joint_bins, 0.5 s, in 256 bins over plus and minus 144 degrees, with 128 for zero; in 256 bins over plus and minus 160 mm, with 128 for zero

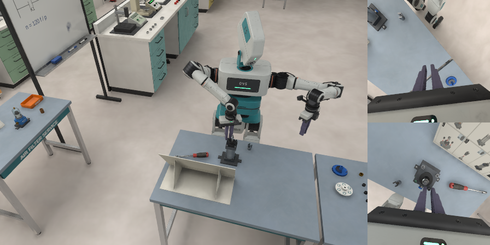R joints 127 14 -127 107 -58 59 55, 395 -55 163, 0 0 -100, 30 -95 0, 14. L joints 99 76 -76 114 -79 109 -89, 374 370 257, 1 0 -100, -78 63 -1, 14. Torso joints 370. Base. Camera 1636 -54 1348, -74 -17 -65, -20 98 -3

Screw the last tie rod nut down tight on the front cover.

122 132 135 127 121 135 74 28 128 128 128 128 128 128 128 28 128 128 128 128
